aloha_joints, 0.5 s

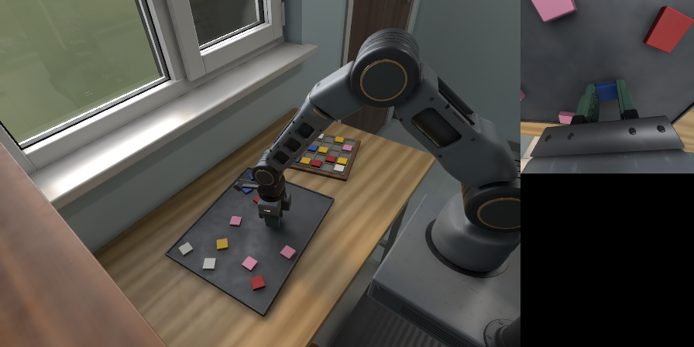R joints -20 41 106 0 33 -6, 479 154 27, 0 0 -100, 43 -90 0, 30. Torso joints 479. Base. Camera 106 545 689, 54 -51 -67, -75 -66 -9
[-0.352, 0.711, 1.847, 0.004, 0.584, -0.096, 0.32, 0.479, 0.000, 0.000, 0.000]

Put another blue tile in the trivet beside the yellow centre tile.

[-0.336, 0.650, 1.863, 0.005, 0.628, -0.103, 0.26, 0.479, 0.000, 0.000, -0.001]
